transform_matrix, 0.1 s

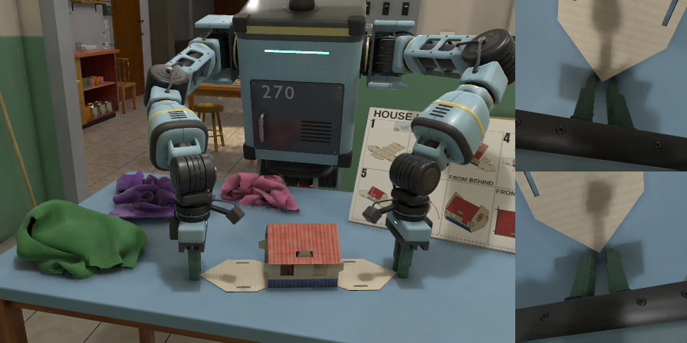R 610 -124 12, 0 0 -100, 97 26 0, 16. L 499 284 12, 0 0 -100, -96 -27 0, 16. Base. Camera 1328 151 490, -92 -19 -33, -21 98 2
right matrix: -0.261 0.965 0.003 0.610 0.965 0.261 -0.002 -0.124 -0.002 0.002 -1.000 0.012; gripper: 0.016
left matrix: 0.265 -0.964 0.000 0.499 -0.964 -0.265 0.001 0.284 -0.001 0.000 -1.000 0.012; gripper: 0.016
base: 0.000 0.000 0.000

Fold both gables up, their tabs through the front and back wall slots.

right matrix: -0.262 0.965 0.000 0.608 0.965 0.262 0.002 -0.117 0.002 0.000 -1.000 0.009
left matrix: 0.264 -0.965 -0.001 0.501 -0.965 -0.264 -0.004 0.278 0.004 0.002 -1.000 0.010
